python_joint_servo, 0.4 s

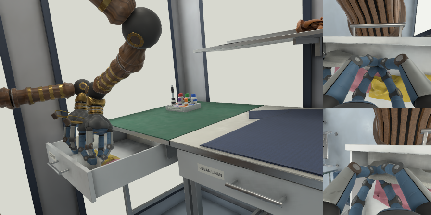R joints 22 50 -123 94 62 -89 45, 317 -52 761, -30 -34 -89, 63 62 -46, 2, tips 0 -11 175, 11 -2 174, -1 11 175, -14 0 176. L joints -30 -17 14 108 20 -105 -27, 318 134 761, -30 -19 -93, -69 71 8, 3, tips 0 12 174, 11 3 175, -2 -10 174, -11 0 174. Torso joints 520. Base. Camera 1 -883 1083, 61 77 -17, 77 -63 -11
right.servo_j([0.384, 0.869, -2.142, 1.647, 1.089, -1.546, 0.787])
right.gripper.move(0.002)
right.move_thumb(0.000, -0.011, 0.175)
right.move_index(0.011, -0.002, 0.174)
right.move_middle(-0.001, 0.011, 0.175)
right.move_ring(-0.014, 0.000, 0.176)
left.servo_j([-0.517, -0.302, 0.251, 1.886, 0.350, -1.833, -0.467])
left.gripper.move(0.003)
left.move_thumb(0.000, 0.012, 0.174)
left.move_index(0.011, 0.003, 0.175)
left.move_middle(-0.002, -0.010, 0.174)
left.move_ring(-0.011, 0.000, 0.174)
torso.move(0.520)
base.move(0.000, 0.000, 0.000)

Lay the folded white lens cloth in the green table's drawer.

right.servo_j([0.376, 0.863, -2.127, 1.614, 1.101, -1.542, 0.764])
right.gripper.move(0.000)
right.move_thumb(0.000, 0.004, 0.164)
right.move_index(-0.013, 0.000, 0.158)
right.move_middle(0.000, -0.014, 0.157)
right.move_ring(0.012, 0.000, 0.158)
left.servo_j([-0.514, -0.285, 0.262, 1.863, 0.349, -1.841, -0.481])
left.gripper.move(0.000)
left.move_thumb(0.000, 0.000, 0.165)
left.move_index(-0.013, 0.000, 0.157)
left.move_middle(0.000, 0.013, 0.158)
left.move_ring(0.012, 0.000, 0.158)
